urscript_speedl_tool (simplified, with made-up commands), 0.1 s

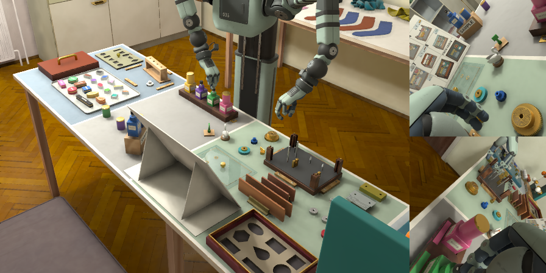R 36 832 1615, 1 100 0, 50 0 -87, 0, tips 10 35 104, 18 34 101, 5 41 104, -8 36 47. L 298 829 1381, 0 100 1, 94 -1 33, 25, tips 13 -20 104, 20 -59 106, 5 -58 105, -8 -34 55. Base. Camera 942, 0 56 83, 100 0 0

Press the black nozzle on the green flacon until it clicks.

right: speedl(in_tool([-0.004, 0.001, -0.005, 0.00, 0.00, 0.00]), a=5)
right: rq_move(255)
right: set_thumb([0.000, 0.000, 0.000])
right: set_index([0.000, 0.000, 0.000])
right: set_middle([0.000, 0.000, 0.000])
right: set_ring([0.000, 0.000, 0.000])
left: speedl(in_tool([0.000, 0.000, 0.000, 0.00, 0.00, 0.00]), a=5)
left: rq_move(176)
left: set_thumb([0.000, 0.000, 0.000])
left: set_index([0.000, 0.000, 0.000])
left: set_middle([0.000, 0.000, 0.000])
left: set_ring([0.000, 0.000, 0.000])
set_base([0.000, 0.000, 0.00])
